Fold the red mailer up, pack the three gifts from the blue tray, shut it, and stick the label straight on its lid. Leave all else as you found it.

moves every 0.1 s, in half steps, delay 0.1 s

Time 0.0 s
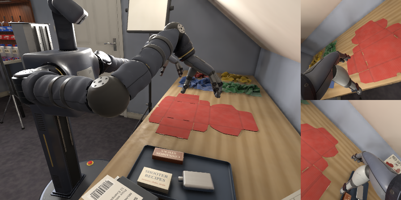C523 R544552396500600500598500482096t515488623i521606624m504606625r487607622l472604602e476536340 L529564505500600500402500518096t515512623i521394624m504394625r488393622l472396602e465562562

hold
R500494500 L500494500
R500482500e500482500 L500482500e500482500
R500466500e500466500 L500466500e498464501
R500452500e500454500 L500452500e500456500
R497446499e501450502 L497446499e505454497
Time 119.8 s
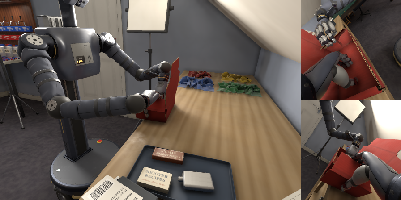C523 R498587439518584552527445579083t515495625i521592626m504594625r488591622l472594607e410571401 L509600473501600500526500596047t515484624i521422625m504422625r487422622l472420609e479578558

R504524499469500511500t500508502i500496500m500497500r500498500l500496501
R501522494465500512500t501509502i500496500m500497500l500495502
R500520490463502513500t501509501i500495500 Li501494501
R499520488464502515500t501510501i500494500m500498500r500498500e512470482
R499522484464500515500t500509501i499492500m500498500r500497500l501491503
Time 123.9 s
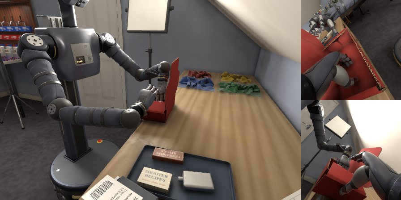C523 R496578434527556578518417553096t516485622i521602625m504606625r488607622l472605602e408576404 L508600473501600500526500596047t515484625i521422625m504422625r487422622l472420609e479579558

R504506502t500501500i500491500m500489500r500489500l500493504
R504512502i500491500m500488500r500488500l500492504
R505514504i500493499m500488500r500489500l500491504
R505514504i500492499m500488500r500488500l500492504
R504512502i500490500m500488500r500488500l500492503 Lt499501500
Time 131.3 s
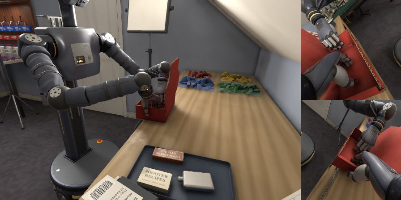C523 R496595434500600500533500594020t516541623i521575627m504576627r488581622l472583609e416560396 L508600473501600500526500596048t515485624i521423625m504422625r487422622l472420609e479578558

Rt502522489i499475493m500486495r500483500l500483500 Lt499500500
Rt505534479i499469489m501482493
Rt505536478i499472490m501484494r500493498
Ri499474491m501486495r501492497
Rm500487496 Lt499500500m499500500
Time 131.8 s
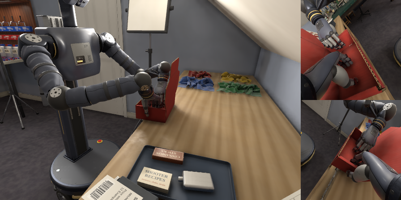C523 R496595434500600500532500595014t517541623i521569625m504571625r487570622l472568609e416560397 L508600473501600500526500596048t515485624i521422625m504422625r487422622l472420609e479578558

Ri499475492r501495499l500497500
Lt499499500
Rt504529482m500492497r500496499l500497500
Lt500498501i500502501
Rt503523487i499485495m500494498r500497499
R505498507t501508496i500495499m500498499r500499500l500499500 Li500501501
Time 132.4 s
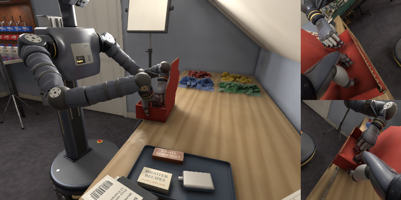C523 R496596434500600500533500594004t517546621i521564624m504565624r488566621l472566610e416560396 L508600473501600500527500596047t515485625i521424625m504423625r487422622l472420609e479578558

R506498508t500499500i500501500m500501500r500502500l500501500 Lt500498500
R506498508t500499500i500503500m500503500r500503500l500503500
R506498508t500499499i500504500m500504500r500505500l500505500
R505500507t500499499i500505500m500505500r500505500l500506500 Lt500498499i500500501
R503500505t499485501i500508501m500508501r500508501l500508500 Li500500501
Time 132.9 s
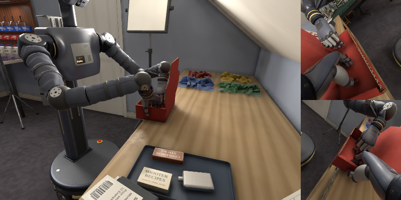C523 R496595435500600500533500594014t516539622i521567625m504569624r488570621l472570610e416560397 L508600473501600500527500596046t515484625i521424626m503422625r487422622l472420609e479578558

Rt499480501i500505500m500505501r500504501 Li500499500
R504496502t499480501i500502500m500501501r500500501l500503500 Lt500501500
R504478499t499491501r500498500
R503454498t500499501 Lm501500500
R503440498e508470487 Lt500502500
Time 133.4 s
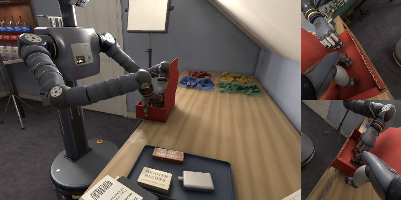C523 R496591436500600500533500594039t515518624i521573625m504573625r488574622l472576610e417558396 L508600473501600500527500596045t515483624i521423625m503422625r487422622l472420609e479578558

R502440496e507468485
R499460477
R495484457 Lt500503501m500500501
R496510466501502502500 Li500499501
R501528487
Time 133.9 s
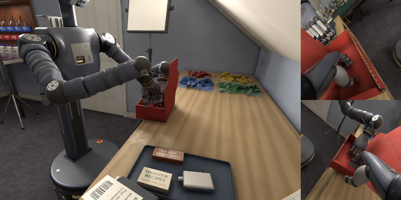C523 R495580430500600500533500594037t515521624i521573625m504573625r488573622l472576610e416553392 L508600473501600500527500596045t515483624i521423625m504422625r487422622l472420609e479578558

R504532499i500501501 Lt500504500
R504528499i500501501
R503530498m500502501 Li501498501
R504532495i500503501
Ri500504501m501503501
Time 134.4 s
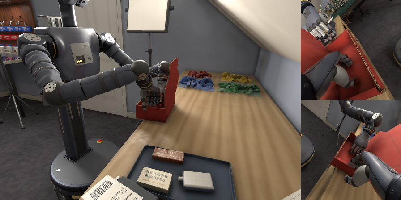C523 R495583430501600502534498594035t515521624i521570625m504571624r488573622l472576610e416555393 L508600473502600500526500596049t515486624i521423625m504422625r487422622l472420609e478578558

Rm501504501 Lt501500500i501498501
Ri499505502 Lt501499500
R502532496m500505502
R502528496t500496500i499510502m500509502r500504500l500504500 L502518506t501498500
R504510495t500495500i499513501m499510501r500505500 L502462506
R504488495i499514501m499510501 L502402503t500499500e536468478
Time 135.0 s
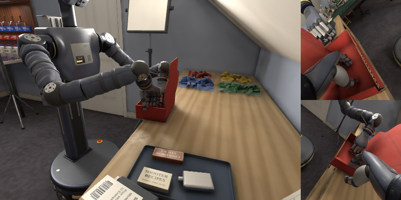C523 R495582430500600502534498594042t515518624i521574625m504577625r488576622l472579610e416555393 L508598474501600502527498596049t516485624i521421626m504422626r487422622l472420609e480577558

R503474501i499512501 L503376498i500501500
R495464506499500498500i501499500m500499500 L495400506501500502500i500501499
R472474526504500495500i501494499m500496499 L480442538495498506500
R446488549507502493500m500495499 L462476572488496511500
R417496569508506487500 L437494596485496513500
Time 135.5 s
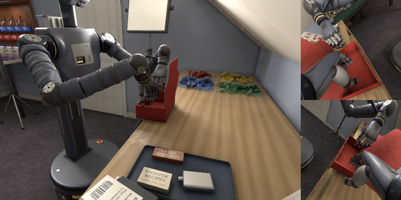C523 R490577435503600503534496594049t515515624i521579625m504579625r488578622l472580610e412556390 L504577481497600498525502597048t516485624i521422625m504422626r487422622l472420609e483573561

R392502576508508483500i500499500 L416500601486496512500e426530611
R379532564498508472500 L396528578489496498500e404536607
R385566548491506465500 L391560550493498483500e387538597
R427582528493504476500 L425582525494498473500
R475582510 L470586509493496468500
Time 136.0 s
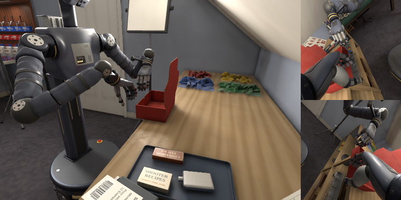C523 R464587449526597500538489592048t515515624i521578625m504578625r488578622l472580610e384570385 L481586498505599488523510597048t516485624i522422625m504422626r488422622l472420609e458581587

R506572498 L496580501494494473500
R512556497498498501500 L502564499495496479500
R515530497 L505534497498498487500
R521510495500500500500 L513512494
R532500493 L528502491
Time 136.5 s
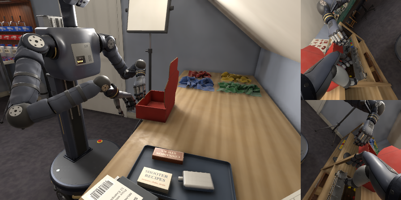C523 R467599448526597500538490592048t515515624i521578625m504578625r488578622l472580610e382574388 L482599497522596485522510597048t516485624i522422625m504422626r488422622l472420609e446584591

R541500489 L540500487498502501500e526506477
R545500488 L548500484
R549500486500502500500 L552500484500502500500
R550500488 L555500484
R550500488499502498500 L555500484500502500500
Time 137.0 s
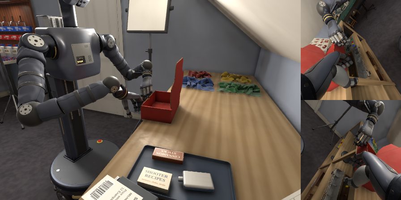C523 R479599445526597500539490592048t515515624i521578625m504578625r488578622l472580610e391573390 L495599493521596485523510597048t516485624i522422625m504422626r488422622l473420609e455585585

R544500487499502498500 L550500485
R537500487 L544498487500502500500
R525500487500504500500 L532498490
R515498490 L518498495
R498492489500506500500 L500492507500498500500
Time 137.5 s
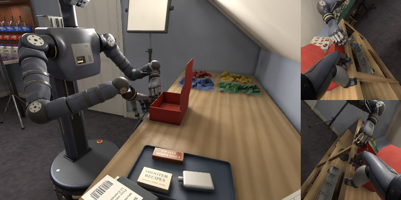C523 R488599442526597499541490591048t515515624i521578625m504578625r488578622l472580610e397572392 L505599491521597484524510596048t516485624i522422625m504422626r488422622l473420609e462584580

R480484489501508502500 L486484522499494503500
R462476487502510503500 L478476535501490504500e480496528
R453468484503514505500 L479468541502486506500
R450466476502518506500 L492466537502484506500
R448468470503520508500 L503468532502482506500
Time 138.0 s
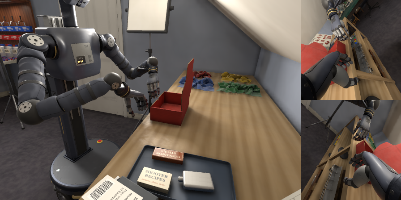C523 R479592438523597498551490585048t515515624i521578625m504578625r488578622l472580610e389570386 L501593499519597487514511598048t516485624i522422625m504422626r488422622l473420609e458582586

R443468459503526508500 L506470530503480508500
R439468450503532508500 L506468530503478508500
R435466440503536508500 L508466529505476507500
R432466433504540509500 L509464530506474508500
R425464423505546511500 L510462529504470509500
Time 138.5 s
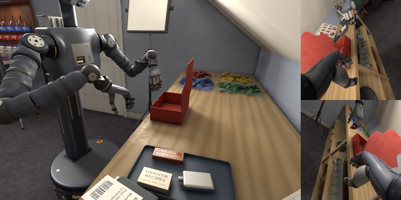C523 R462583423515599495575492566048t515515624i521578625m504578625r488578622l472580610e370564378 L503584507514599493493508599048t516485624i522422625m504422626r488422622l473420609e459578590

R421462413505552511500 L510462529502468511500
R416462405505556511500 L510462529503466512500e516488501
R414462399508558512500 L513462530505464514500e519486499
R419464403508556512500 L513464525503466512500e520484501
R425468408508554509500 L511466524502468511500e520484501
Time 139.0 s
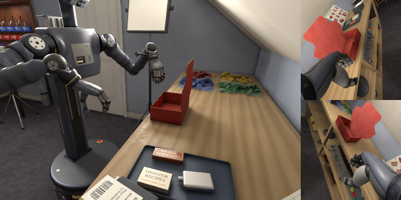C523 R440573398503600497598497520048t515515624i521578625m504578625r488578622l472580610e340541372 L506574515504600499462503592048t516485624i522422625m504422626r488422622l473420609e463574591

R438474424506544505500 L511472519503472508500
R465484456502524503500 L505484511
R490494485499508503500 L502496503501496502500
hold
hold
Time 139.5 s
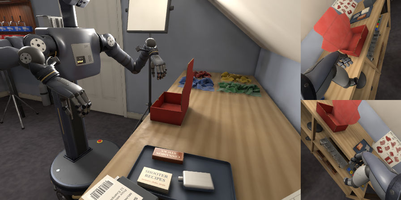C523 R431570388500600500600500499048t515515624i521578625m504578625r488578622l472580610e328521374 L507570517500600500450500587048t516485624i522422625m504422626r487422622l473420609e466572592

R498500501500500500500
hold
L498500501
L496498501
hold
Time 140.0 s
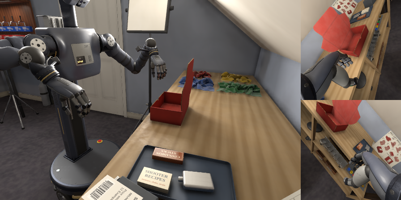C523 R431570388500600500600500499048t515515624i521578625m504578625r488578622l472580610e328521374 L506570518500600500450500587048t516485624i522422625m504422626r488422622l473420609e466572592

L498498501
hold
hold
B501500502
B507500511
B516500526
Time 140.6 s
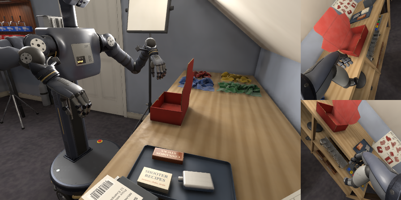C523 R433570388500600500600500500048t515515624i521578625m504578625r488578622l472580610e330521373 L507569519501600500450500586048t516485624i522422625m504422626r488422622l473420609e466572592

R504502499 L503502501 B527501543
R509502499 L506504501 B536502557
B541502565
R504500502 B542503567
B541502565
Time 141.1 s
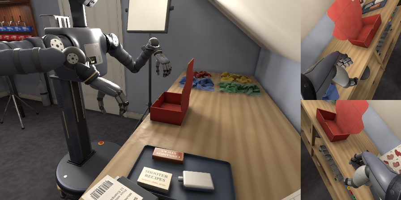C523 R478570396500600500597500524048t515515624i521578625m504578625r488578622l472580610e376522358 L519570540500600500431500572048t516485624i522422625m504422626r487422622l473420609e462572601

B536502557
B528501544
B518501530
R494498499
R493498497 L496496498
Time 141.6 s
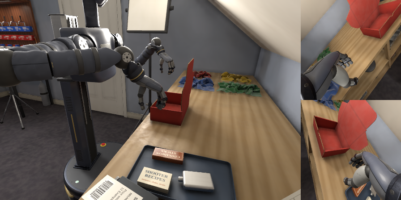C523 R500570404499600500594501535048t515515624i521578625m504578625r488578622l472580610e408522354 L524570551500600500423500564048t516485624i522422625m504422626r487422622l473420609e459572606

hold
hold
hold
hold
hold
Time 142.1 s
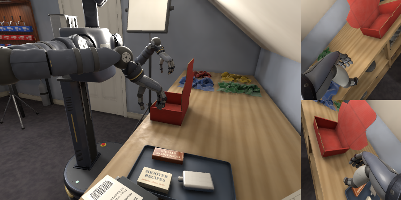C523 R499570403500600500594500534048t515515624i521578625m504578625r488578622l472580610e407521354 L524570551500600500423500564048t516485624i522422625m504422626r487422622l473420609e460572606

Re500490500 Le492494498
R500502500e500482500 L500502500e483490497
Re500476500 Le478486496
Re502476499 Le477482494
Re503474501 Le474478494
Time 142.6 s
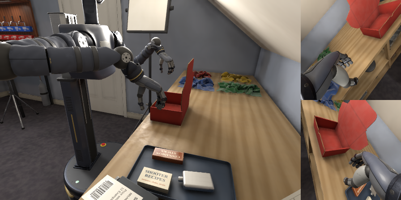C523 R499570403500600500594500534048t515515624i521578625m504578625r488578622l472580610e408517354 L524570551500600500423500564048t516485624i522422625m504422626r487422622l473420609e456569605

Re503474501 Le473476492
Re503476501 Le473476492
Re503478501 Le474476494
R500500500e503480501 Le477476494
Re501482502 Le479476495
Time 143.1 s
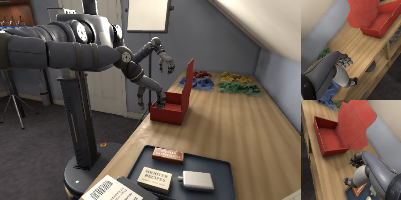C523 R499570403500600500594500534048t515515624i521578625m504578625r488578622l472580610e408511354 L524570551500600500423500564048t516485624i522422625m504422626r487422622l473420609e449563603

R500498500e501486502 Le484480494
Re501490502 L500498500e488486496
Le493490497
hold
hold
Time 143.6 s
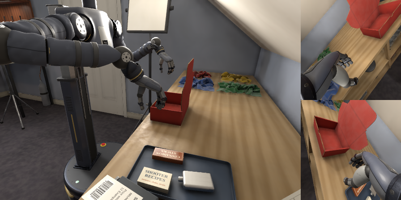C523 R499570403500600500594500534048t515515624i521578625m504578625r488578622l472580610e408508354 L524570551500600500423500564048t516485624i522422625m504422626r487422622l473420609e446559602

hold
Rt500492500i500509500m500509500r500509500l500509499
Rt500490500i500510500m500511500r500511500l500511499
Ri500509500
hold
Ri500501500
